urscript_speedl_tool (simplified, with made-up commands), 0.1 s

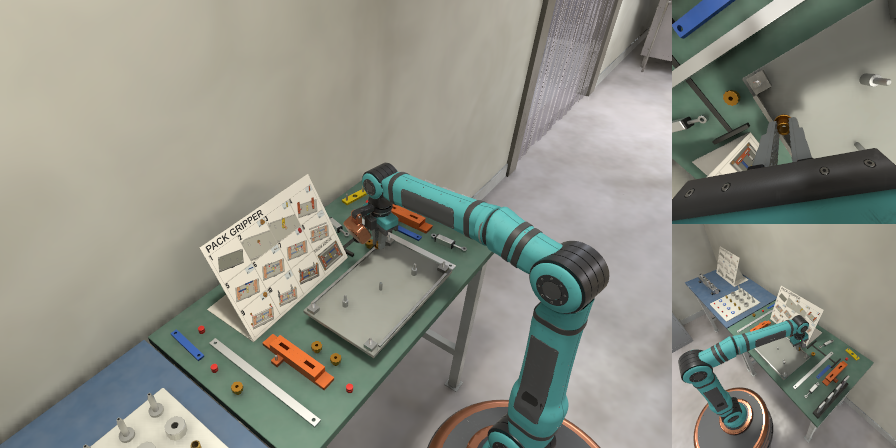R 109 1021 1161, 0 100 1, 58 0 -81, 16. Base. Camera 1130, -1 63 77, 100 2 0

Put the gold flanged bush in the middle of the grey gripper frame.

speedl(in_tool([-0.141, 0.189, -0.025, 0.00, 0.00, 0.00]), a=5)
rq_move(239)
set_base([0.000, 0.000, 0.00])
